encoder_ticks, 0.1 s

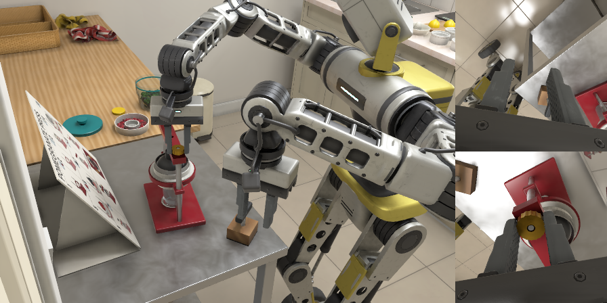R joints 117 7 -116 63 -56 84 153, 522 -34 241, 0 0 -100, 97 -25 0, 27. L joints 114 51 -94 88 105 -105 -97, 465 281 293, 0 0 -100, 69 -72 0, 36. Torso joints 440. Base. Camera 719 794 803, -30 -77 -56, -94 33 4
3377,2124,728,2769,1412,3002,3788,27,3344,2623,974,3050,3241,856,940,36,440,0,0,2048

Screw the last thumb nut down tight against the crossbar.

3376,2124,726,2767,1413,3001,3797,21,3344,2622,974,3049,3241,856,940,36,440,0,0,2048
